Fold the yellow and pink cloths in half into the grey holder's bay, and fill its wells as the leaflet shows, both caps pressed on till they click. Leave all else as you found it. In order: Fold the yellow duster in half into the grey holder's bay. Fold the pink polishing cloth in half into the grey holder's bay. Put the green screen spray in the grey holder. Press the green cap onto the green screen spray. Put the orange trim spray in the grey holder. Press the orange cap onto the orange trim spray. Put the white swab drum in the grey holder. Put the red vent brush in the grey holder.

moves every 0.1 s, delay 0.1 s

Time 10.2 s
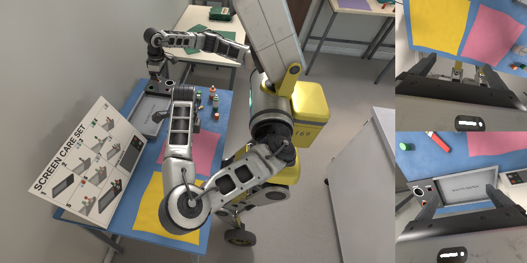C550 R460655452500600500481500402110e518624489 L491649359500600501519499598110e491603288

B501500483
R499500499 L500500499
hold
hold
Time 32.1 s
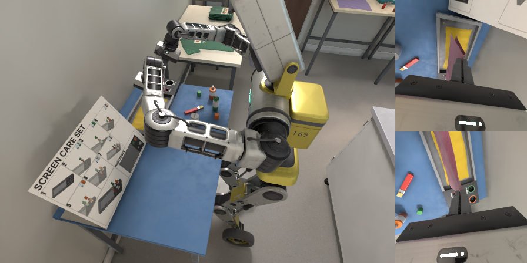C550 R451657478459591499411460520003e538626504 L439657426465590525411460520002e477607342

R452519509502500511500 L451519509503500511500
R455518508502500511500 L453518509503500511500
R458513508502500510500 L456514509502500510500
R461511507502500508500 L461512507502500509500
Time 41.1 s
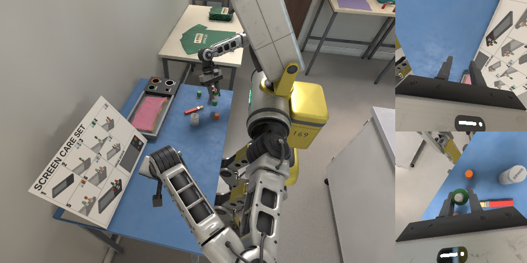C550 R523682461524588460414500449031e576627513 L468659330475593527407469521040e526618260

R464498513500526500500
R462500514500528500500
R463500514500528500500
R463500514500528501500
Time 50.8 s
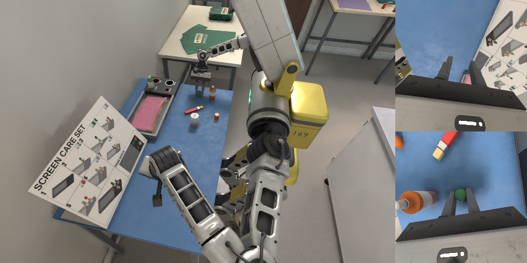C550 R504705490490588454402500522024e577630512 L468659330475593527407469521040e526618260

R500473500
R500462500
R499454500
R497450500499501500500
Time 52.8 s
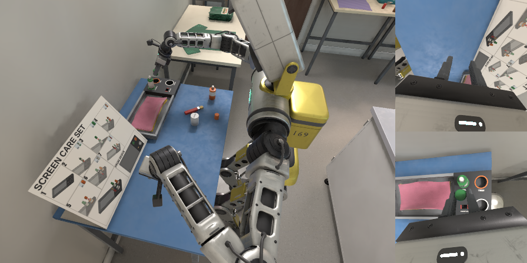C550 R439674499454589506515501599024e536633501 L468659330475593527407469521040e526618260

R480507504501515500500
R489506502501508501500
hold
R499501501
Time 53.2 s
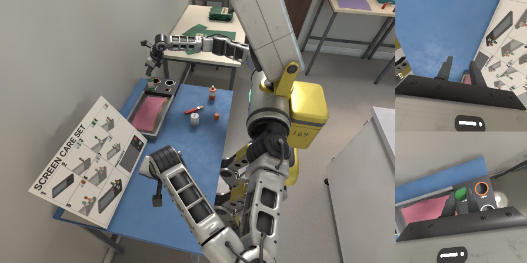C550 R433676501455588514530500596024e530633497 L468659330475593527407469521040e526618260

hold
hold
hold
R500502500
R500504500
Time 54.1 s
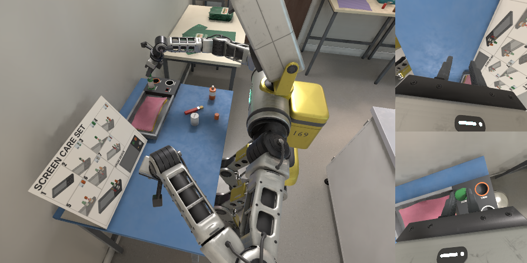C550 R433679501455588514529500596024e530634497 L468659330475593527407469521040e526618260

R500505500
R500505500
R500506500
R500506500
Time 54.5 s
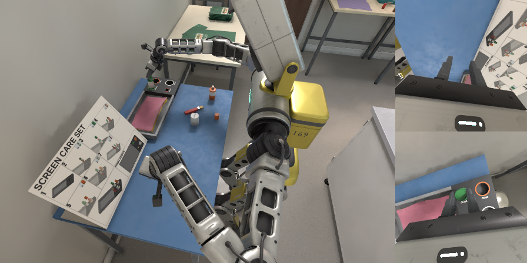C550 R433682501455588514529500596024e530635497 L468659330475593527407469521040e526618260

R501505500
R501505500
R500506501
R500506500
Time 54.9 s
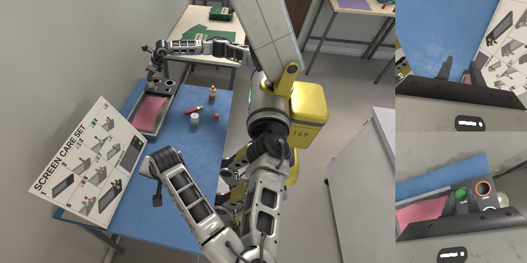C550 R433683501454588514529500596024e530636497 L468659330475593527407469521040e526618260

R500508500
R500510501
R499501500500500500500
R500500500500500499500
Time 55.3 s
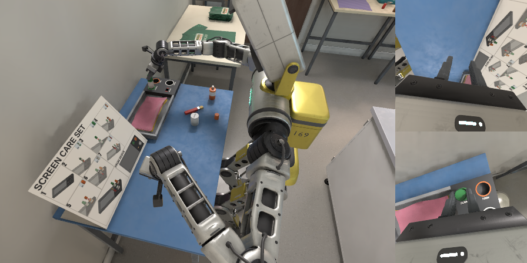C550 R433684501454588514529500596024e530636497 L468659330475593527407469521040e526618259

hold
hold
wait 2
R500500500500500500520
hold
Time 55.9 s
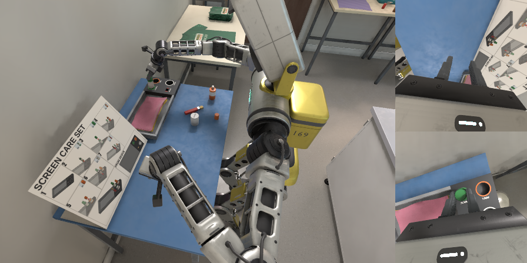C550 R433684501455588514529500596024e530636497 L468659330475593527407469521040e526618260

R500500500500501499500
hold
R500500500500500500500
hold
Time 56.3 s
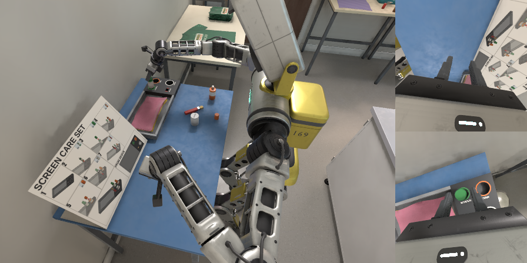C550 R433684501455588514530500595044e529636496 L468659330475593527407469521040e526618260

R500499500
R500498500
R500498500
hold
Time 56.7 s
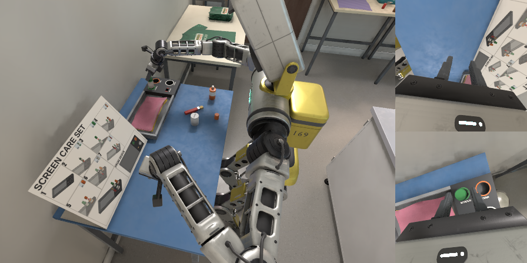C550 R433683501455588514530500595044e530636497 L468659330475593527407469521040e526618260

hold
R509495498500494500504
R520492496500487500503
R532494494500481500500
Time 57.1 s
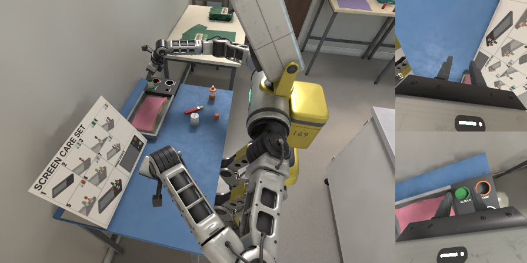C550 R436682500454588511524500597048e534636500 L468659330475593527407469521040e526618260

R539498491499476500500
R543500490499474500500
R544501491500473500504
R545501491500473500500
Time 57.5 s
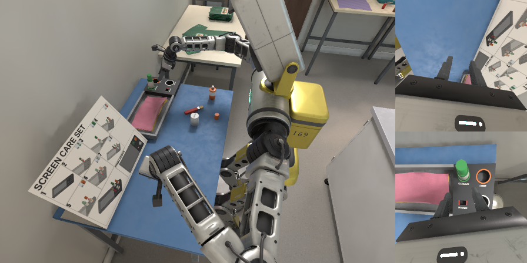C550 R453681497453588495488500599047e553634509 L468659330475593527407469521040e526618260

R545500490499473499500
R545500490499473499500
R545500491500473500504
R546500491500473500500
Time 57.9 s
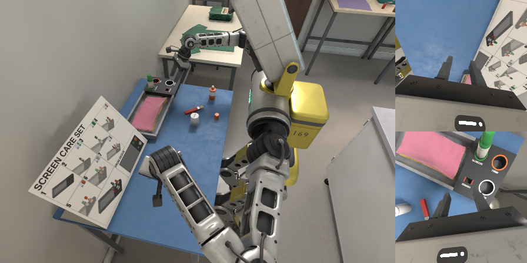C550 R473681493459588477450500586055e569630512 L468659330475593527407469521040e526618259

R546500491499473499500
R546501491499473499500
R546501492499473500504
R547500493500473500500
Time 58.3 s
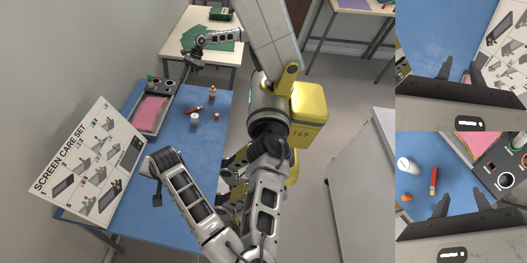C550 R493681489472588462419500559059e582623513 L468659330475593527407469521040e526618259

R547500493500473499500
R547500492499473499500
R545501493499474499503
R536504495500479499500
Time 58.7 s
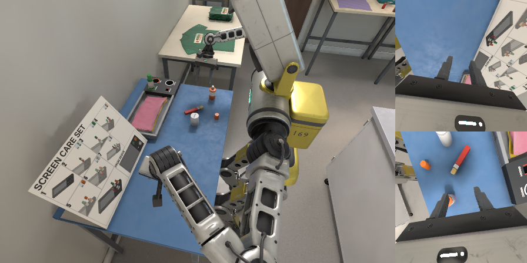C550 R514681485489588454403500522062e591616511 L468659330475593527407469521040e526618260

R525507497500485500500
R513505499500492500500
R504502499
R501501500
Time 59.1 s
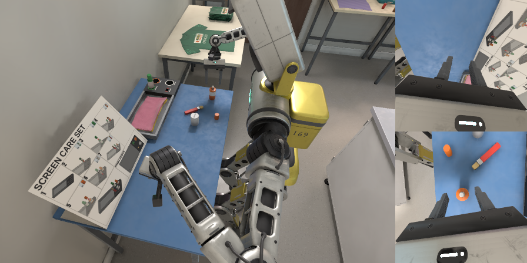C550 R523683484498588453400500503062e594614510 L468659330475593527407469521040e526618260

hold
hold
hold
R499505499
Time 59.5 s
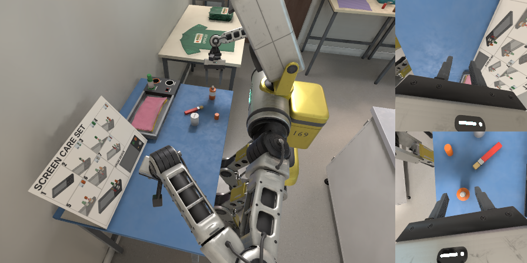C550 R523683484498588453400500504062e594614510 L468659330475593527407469521040e526618260

R499511498
R500517499
R500519500
R500520500
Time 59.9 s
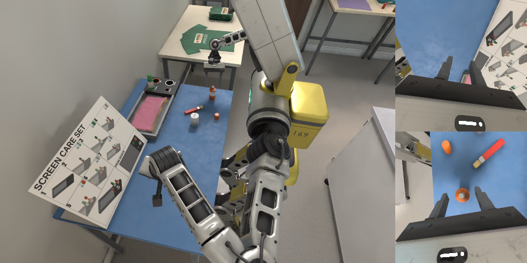C550 R523689484498588453400500504062e592615511 L468659330475593527407469521040e526618260

R500520500
R500517500
R500512499
R500507500
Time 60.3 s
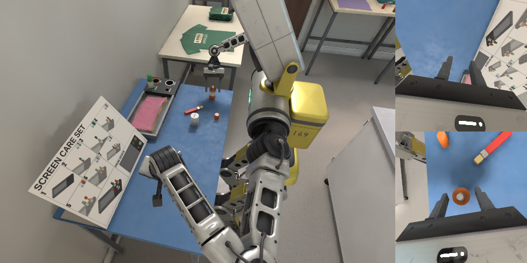C550 R523697484498588453400500504062e590618512 L468659330475593527407469521040e526618260

hold
hold
R500500500
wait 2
R500500500500500500460
R500500500500500500460
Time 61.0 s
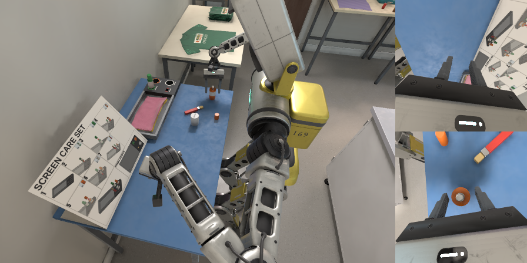C550 R523698484498588453400500504058e589618512 L468659330475593527407469521040e526618260

R500500500500500500460
R500500500500500500490
R500500500500500500490
R500500500500500500490
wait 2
R500493500
R500480500
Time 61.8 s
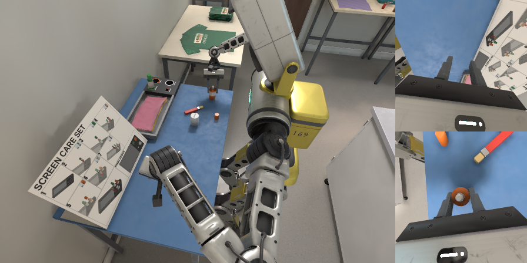C550 R523697484498588453400500504037e590618511 L468659330475593527407469521040e526618260

R493470502500504500500
R481466506499510500500
R467473511499517500500
R455487515500523500500
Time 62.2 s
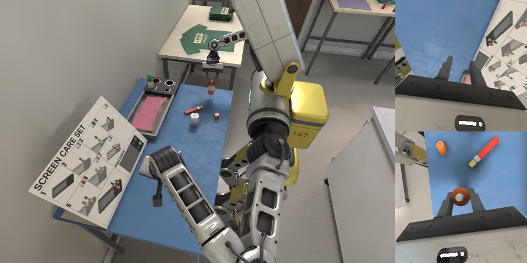C550 R517684486493588453401500515037e590617511 L468659330475593527407469521040e526618260

R449498517500527500500
R448501519500528500500
R448500519501528500500e473515503
R447500519501529501500e470513501
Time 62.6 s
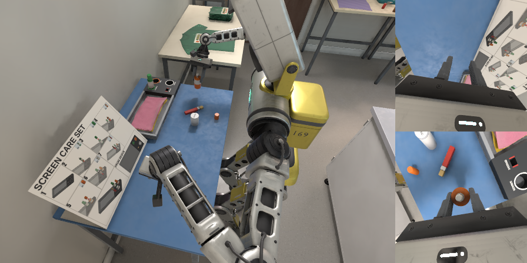C550 R496683494476588459415501552037e578625513 L468659330475593527407469521040e526618260

R448500520501529501500e469514499
R449501520500528500500
R449500520500528500500
R449500520501528501500
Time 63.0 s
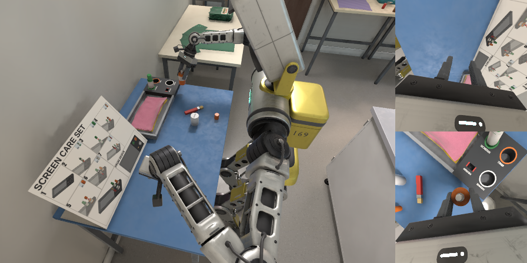C550 R473683502462588473445502583037e563631512 L468659330475593527407469521040e526618260

R449500521501528501500
R450501521501528500500
R450501521501528500500
R450502521502528500500
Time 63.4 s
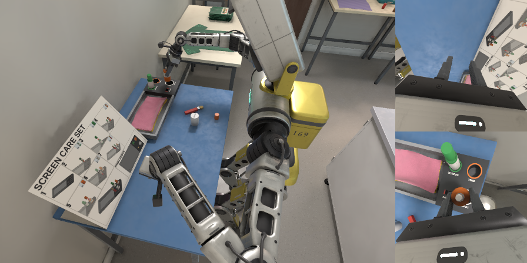C550 R450683511454589491484502599037e544635505 L468659330475593527407469521040e526618260

R461507516502523500500
R479513509501513501500
R492514505501505501500
R498509503501502500500
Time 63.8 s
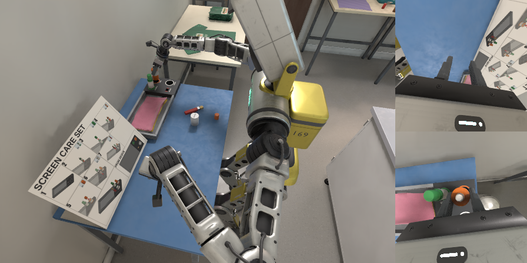C550 R437687517454589505512501599037e532636498 L468659330475593527407469521040e526618260

R499503500
hold
R500500500
hold
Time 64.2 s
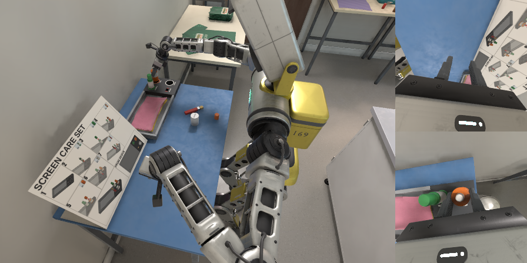C550 R436689517454589506513500599037e532636498 L468659330475593527407469521040e526618259

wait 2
R500501500
R501503499
R501505499
R501505500
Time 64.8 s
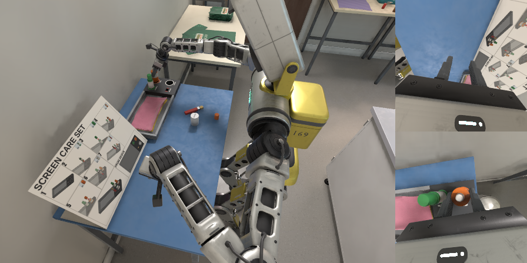C550 R436690517454589506513500599037e532637498 L468659330475593527407469521040e526618260

R500505500
R500505500
R500505500
R500505500
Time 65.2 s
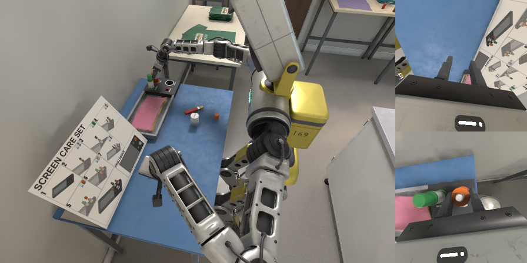C550 R436692517454589506513500599037e532638498 L468659330475593527407469521040e526618260

R500505500
R500505500
R500505500
R500505500
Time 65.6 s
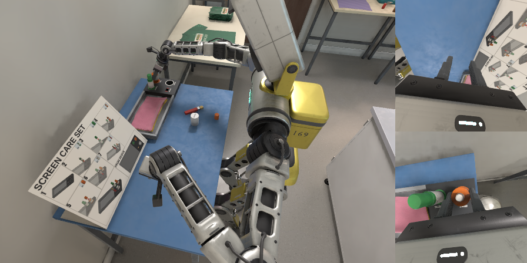C550 R436695517454589506513500599037e531639497 L468659330475593527407469521040e526618260

R500505500
R500505500
R500504500
hold
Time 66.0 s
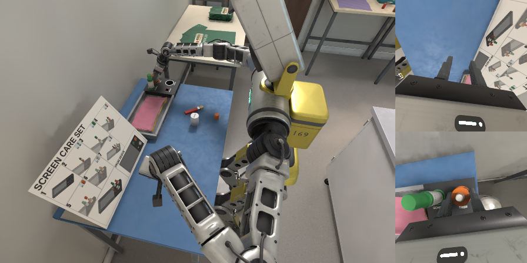C550 R436697517454588506513500599037e531640497 L468659330475593527407469521040e526618260

hold
R500500500500500500516
hold
R500499500
R500498500
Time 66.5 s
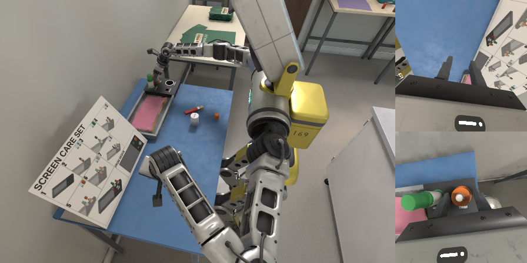C550 R436697517454588506513500599053e531640497 L468659330475593527407469521040e526618260

R500498500
R500498500
hold
hold
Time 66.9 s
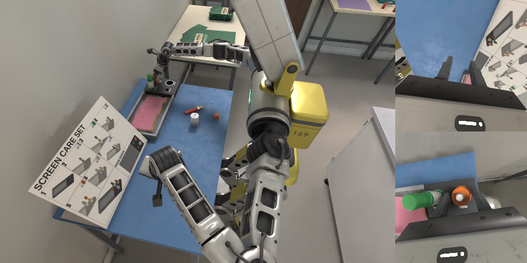C550 R436696517454588506513500599053e531639497 L468659330475593527407469521040e526618260

hold
R500487500
R501473499500499500500
R509467492500492500500
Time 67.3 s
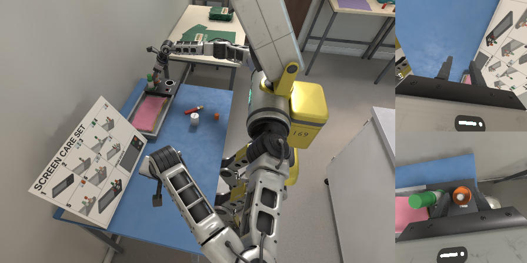C550 R436690517454588506512500599053e532637498 L468659330475593527407469521040e526618260

R519471483500484500500
R527483476500478500500
R532495471499473500500
R534500469499471500500
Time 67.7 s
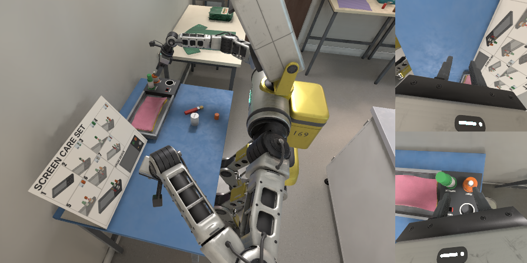C550 R447682507454588491481500598053e545635506 L468659330475593527407469521040e526618260

R535501469500471499503
R535501469500471499500
R536501469499471500496
R536501470499471500500
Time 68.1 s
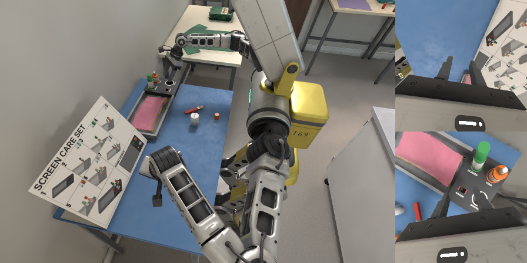C550 R463682493462588473441499581052e556634510 L468659330475593527407469521040e526618260

R536500470499471499500
R536500470499471499500
R537501470499471500500
R537501471499471500500
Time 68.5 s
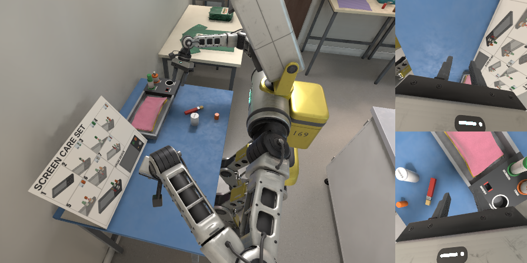C550 R479681480477588459412500548052e563633511 L468659330475593527407469521040e526618260

R537501471500472499503
R537500471500472499500
R537500472499471500500
R537500473499471500495e504496501
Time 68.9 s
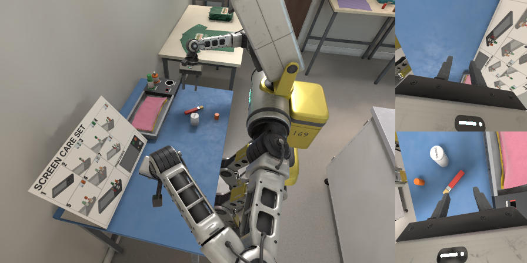C550 R495682468496588453400499507055e567632512 L468659330475593527407469521040e526618260

R537500473500472499500
R536500474500472499500
R536501474499471499500
R536500474499471500500
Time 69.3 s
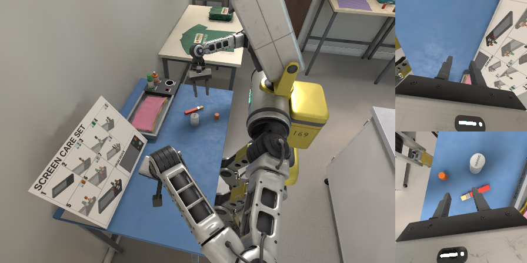C550 R511682456517588456407500464050e567632512 L468659330475593527407469521040e526618260

R536501474500472500500
R535506476500474500500
R531513479500476499503
R519524487500485499500
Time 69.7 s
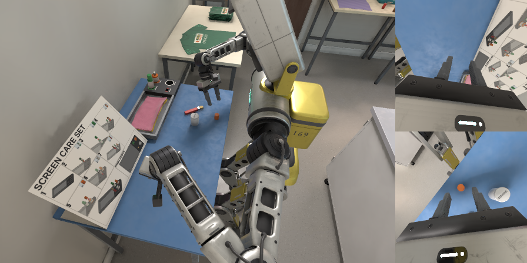C550 R527685446533588467429500430053e563635511 L468659330475593527407469521040e526618260

R507532495500494500496
R502529499
R500522500
R500512500
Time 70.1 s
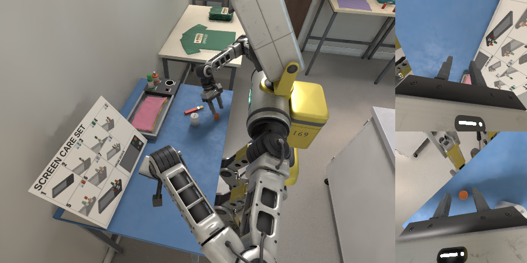C550 R529697444535588469433500426049e563640510 L468659330475593527407469521040e526618260

R500504500
hold
hold
R498508500
R497515500
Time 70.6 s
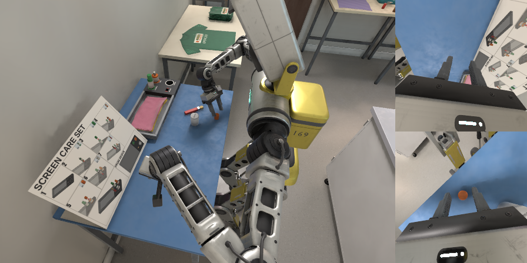C550 R528698444535588469433500426049e562641509 L468659330475593527407469521040e526618260

R499517500e497504498
R499516500e498502499
R499510500
R500504500
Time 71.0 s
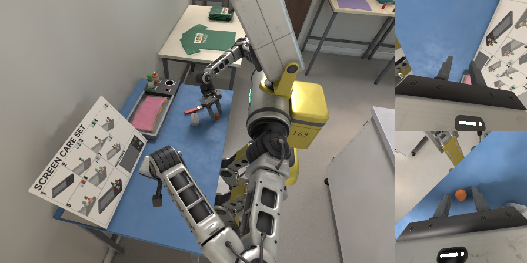C550 R528705444535588468433500426049e561642509 L468659330475593527407469521040e526618259

hold
hold
R500500500500500500460
R500500500500500500460
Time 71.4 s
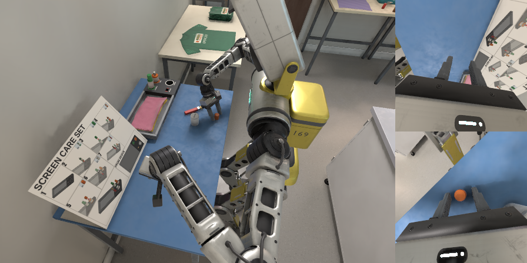C550 R528706444535588469433500426039e561642509 L468659330475593527407469521040e526618259

R500500500500500500462
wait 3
R500499500
hold
R500498500
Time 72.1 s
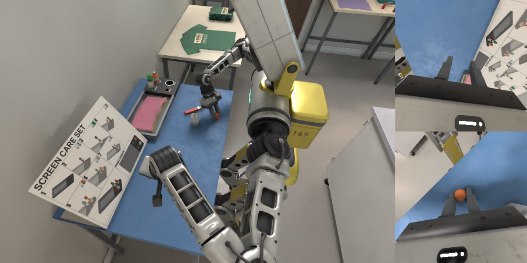C550 R528706444535588469433500426024e561642509 L468659330475593527407469521040e526618259

R500487500
R500474500
R500462500
R499456501
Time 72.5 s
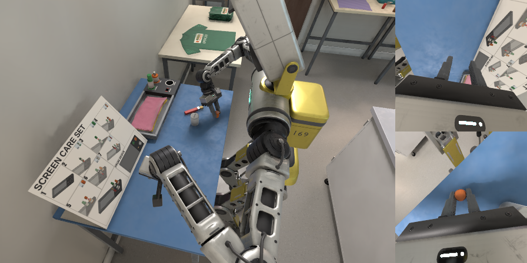C550 R528698444534589469433500426024e562639510 L468659330475593527407469521040e526618259

R494455505499505499500
R486460510499512499500
R476476517500519500500
R469492522500525500500
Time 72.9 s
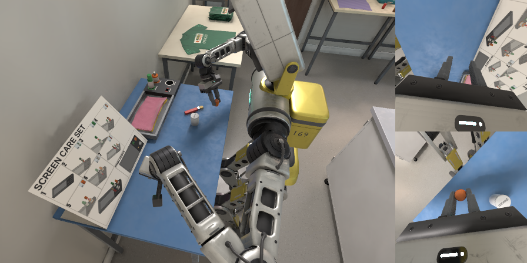C550 R523679447530588464424500435024e564633511 L468659330475593527407469521040e526618259

R465499524500527500500
R465501525500527500500
R465501525500528500500
R465500526500528500500
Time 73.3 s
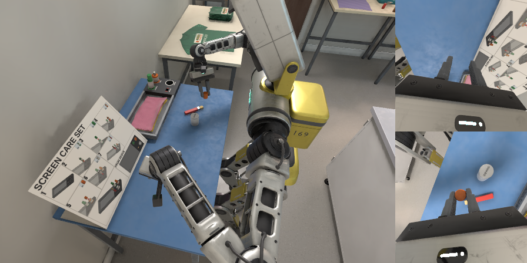C550 R508679458514588455404500471024e567631512 L468659330475593527407469521040e526618259

R465500526500527500500
R465500526501527500500
R464500527501527501500
R464500527500528501500
